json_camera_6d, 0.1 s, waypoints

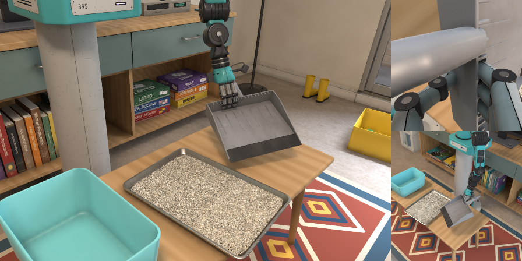R 108 -89 1079, 20 95 23, 27 17 -95, 0, tips 0 -7 120, 19 6 123, 0 6 123, -19 6 123. Camera 578, 4 -87 -48
{"arm": {"position": [0.108, -0.089, 1.079], "rotation": [0.943, -0.249, 0.221, 0.267, 0.170, -0.948], "gripper": 0.000, "thumb": [0.000, -0.007, 0.120], "index": [0.019, 0.006, 0.123], "middle": [0.000, 0.006, 0.123], "ring": [-0.019, 0.006, 0.123]}}

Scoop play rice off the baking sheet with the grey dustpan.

{"arm": {"position": [0.109, -0.094, 1.067], "rotation": [0.975, -0.204, 0.090, 0.140, 0.243, -0.960], "gripper": 0.000, "thumb": [0.000, 0.013, 0.109], "index": [0.019, -0.007, 0.117], "middle": [0.000, -0.007, 0.117], "ring": [-0.019, -0.008, 0.116]}}
